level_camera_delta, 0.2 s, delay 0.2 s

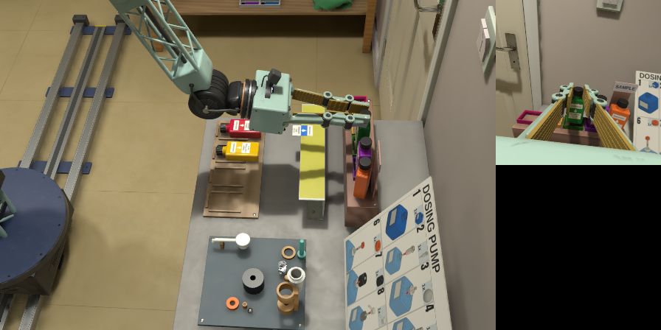R 184 996 884, 98 17 -8, -8 0 -100, 24. Camera 1204, -5 80 60, 100 6 0

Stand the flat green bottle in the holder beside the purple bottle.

R499517500500500500496
